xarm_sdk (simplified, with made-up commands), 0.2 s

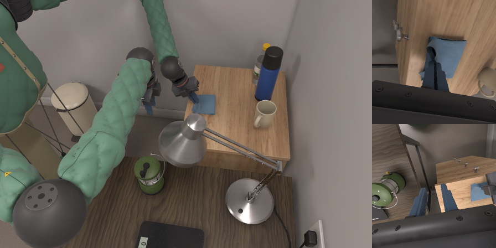R 599 48 973, 0 -1 -100, 0 100 -1, 30. L 729 255 793, 45 2 -89, 89 4 45, 3. Camera 863 -566 1736, -13 58 -80, 99 16 -5
right.set_servo_cartesian([599.1, 48.1, 973.4, -179.7, 0.1, -180.0])
right.set_gripper_position(229)
left.set_servo_cartesian([728.8, 255.1, 793.0, 153.1, 0.1, 92.5])
left.set_gripper_position(21)

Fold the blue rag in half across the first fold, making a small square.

right.set_servo_cartesian([599.3, 48.0, 973.2, -179.7, 0.1, -180.0])
left.set_servo_cartesian([724.9, 255.3, 789.3, 153.1, 0.1, 92.5])
left.set_gripper_position(10)
